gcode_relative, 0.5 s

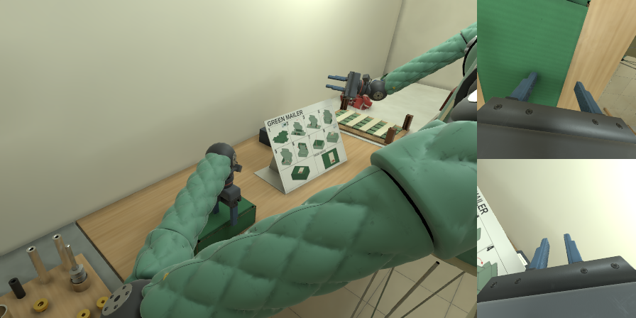R 595 -693 342, 93 36 10, 12 -54 83, 30. L 619 64 100, -7 1 -100, -98 20 7, 74. Base. Camera 179 661 770, 47 -71 -53, -83 -56 2

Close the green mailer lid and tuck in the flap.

T1 G91 G1 X63.2 Y-66.5 Z-68.2 A-7.0 B-2.4 C4.1 S30.1
T2 G91 G1 X1.3 Y0.3 Z-5.0 A0.6 B3.2 C0.0 S33.9
M100 (base) -0.3 0.1 0.0
